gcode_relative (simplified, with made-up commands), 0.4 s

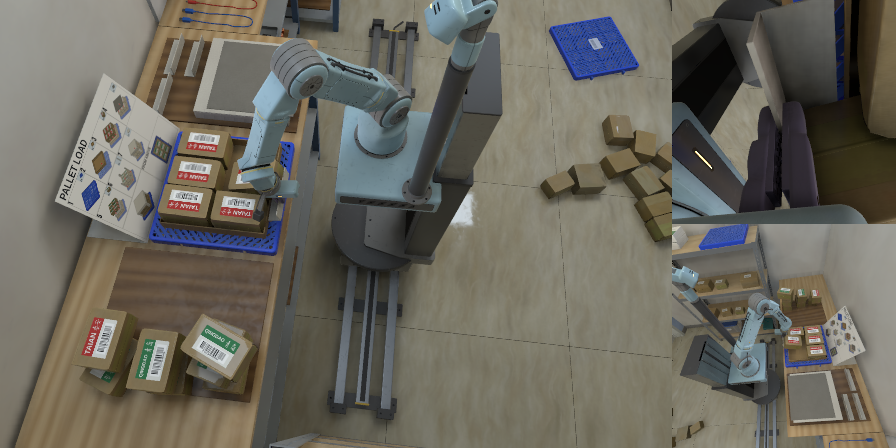R 344 255 112, -21 -2 -98, 98 -1 -21, 2. Base. Camera 120 855 1391, 4 -39 -92, -99 -10 0

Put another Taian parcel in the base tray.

G91 G1 X-33.2 Y0.4 Z12.7 A-0.2 B4.9 C-0.2 S0.0
